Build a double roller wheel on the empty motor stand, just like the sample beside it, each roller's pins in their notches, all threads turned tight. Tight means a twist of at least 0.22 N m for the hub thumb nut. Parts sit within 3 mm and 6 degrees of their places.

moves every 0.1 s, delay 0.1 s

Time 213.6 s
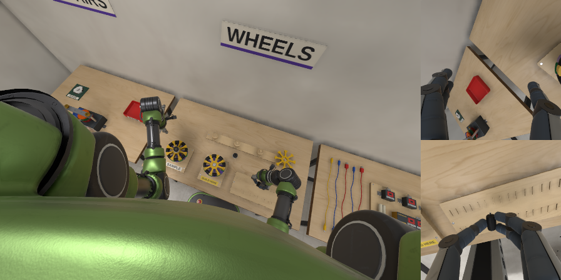C566 R563733289496599490584498446012t500486645i512514647m488515647e545650210 L433703373492583556512556418126t500575645i512426647m488426647e448653271

R434484522498508504500
R434484523498508504500
R434484523498508504500
R435484522498508504500
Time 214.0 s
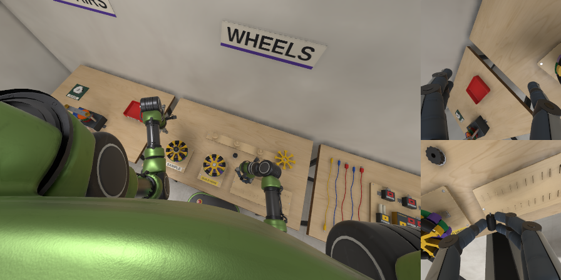C566 R540727297491599487578499438012t500486645i512514647m488515647e554650209 L433703373492583556512556418126t500575645i512426647m488426647e448653271

R439486521498507503500
R453496516498506503500
R470507510
R486509505
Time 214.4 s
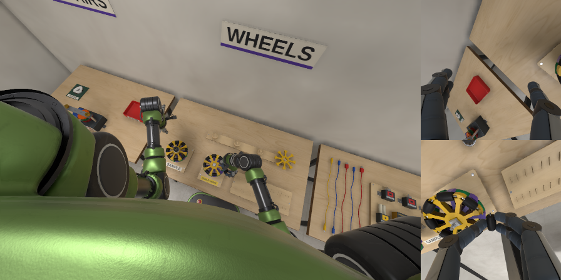C566 R519723304487598485573499432012t500486645i512514647m488515647e559652217 L433703373492583555512556418126t500575645i512426647m488426647e448653271

R495506501
hold
hold
hold
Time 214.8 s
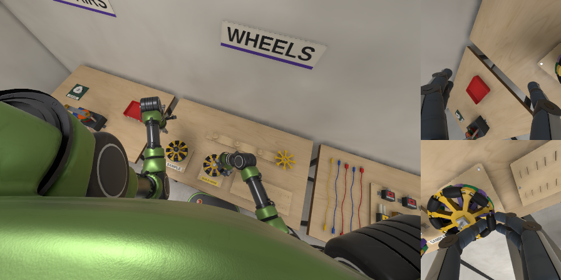C566 R515725305486598485572500430012t500486645i512514647m488515647e559652220 L433703373492583556512556418126t500575645i512426647m488426647e448653271

hold
R500500498501501500500m500492497
R500500497
R500501497
R500502498
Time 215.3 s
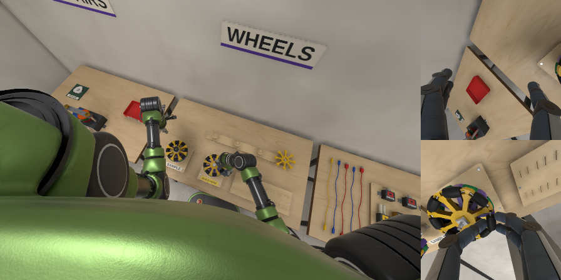C566 R515726305485598486571500430012t500486645i512514647m488514647e559652219 L433703373492583555512556418126t500575645i512426647m488426647e448653271

R500503499
R500503499
R501503500
R501503500502500498500
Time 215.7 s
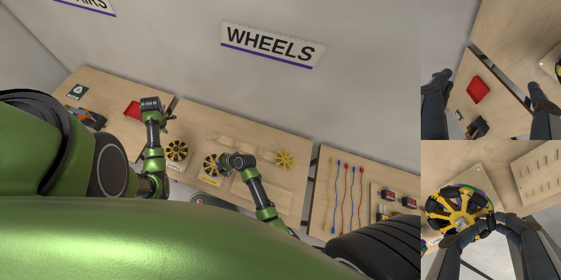C566 R515727305485598486571501430012t500486645i512514647m488514647e559652219 L433703373492583556512556418126t500575645i512426647m488426647e448653271

R500503499504500495500
R499503497507500493500
R498503497508500492500
R498503497509500492500
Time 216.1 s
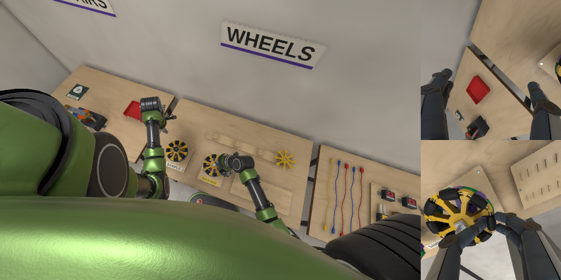C566 R515728305490599490571500430012t500486645i512514647m488514647e560652218 L433703373492583555512556418126t500575645i512426647m488426647e448653271

R498503497508500492500
R499503498507500494500
hold
hold
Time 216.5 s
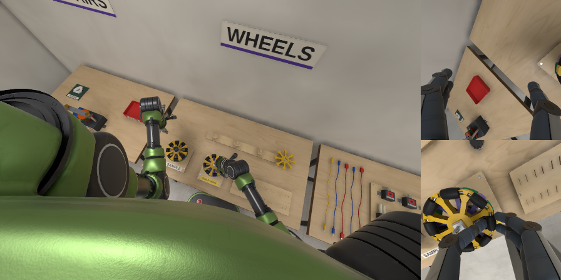C566 R515729304500600499571500430012t500486645i512514647m488514647e563652216 L433703373492583556512556418126t500575645i512426647m488426647e448653271

hold
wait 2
Rt500504499i500496499m500496499
Rt500501500i500499500m500499500
Rt500499500i500502500m500502500
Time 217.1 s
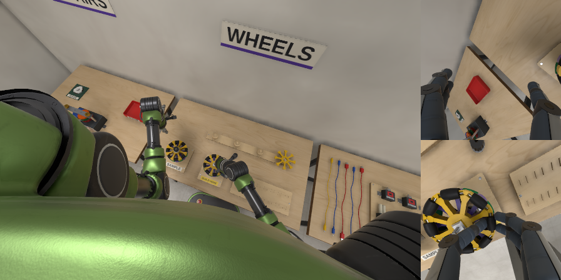C566 R515729304500600501571500430012t500485645i512514647m488514647e563652216 L433703373492583556512556418126t500575645i512426647m488426647e448653271

Rt500497500i500503500m500503500
Rm500503500
Ri500502500
Rt500498500
